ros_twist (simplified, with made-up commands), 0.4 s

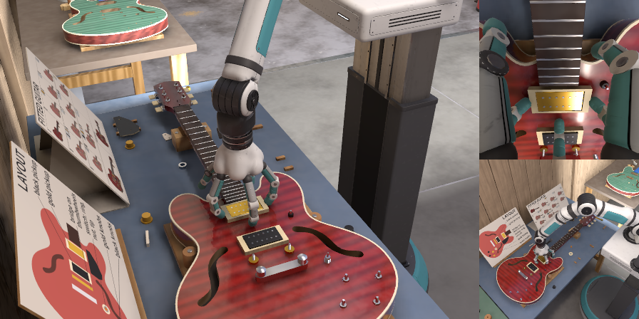R 536 377 81, -2 -1 -100, -56 83 1, 133, tips 0 -103 141, 73 -23 146, 34 44 147, -37 52 147, -50 -16 146. Base. Camera 855 1221 802, -29 -77 -56, -93 37 -3

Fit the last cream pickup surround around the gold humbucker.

twist: {linear: {x: 0.001, y: 0.001, z: -0.009}, angular: {x: 0.01, y: -0.01, z: 0.00}}
gripper: {position: 0.117}
thumb: {thumb_x: 0.000, thumb_y: 0.000, thumb_z: 0.000}
index: {index_x: 0.000, index_y: 0.000, index_z: 0.000}
middle: {middle_x: 0.000, middle_y: 0.000, middle_z: 0.000}
ring: {ring_x: 0.000, ring_y: 0.000, ring_z: 0.000}
little: {little_x: -0.009, little_y: -0.005, little_z: 0.002}
cmd_vel: {linear: {x: 0.000, y: 0.000}, angular: {z: 0.000}}
